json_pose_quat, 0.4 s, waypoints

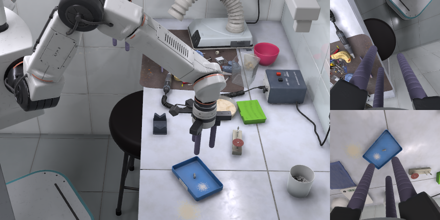R 447 -553 143, 0 0 -100, 0 100 0, 48. L 525 52 151, -3 -5 -100, -77 64 0, 56. Camera -247 -1356 1153, 44 63 -64, 83 -55 3
{"right": {"position": [0.447, -0.553, 0.143], "rotation": [0.000, -0.002, 1.000, -0.001], "gripper": 0.048}, "left": {"position": [0.525, 0.052, 0.151], "rotation": [0.025, 0.424, -0.905, 0.014], "gripper": 0.056}}

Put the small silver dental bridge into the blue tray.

{"done": true}
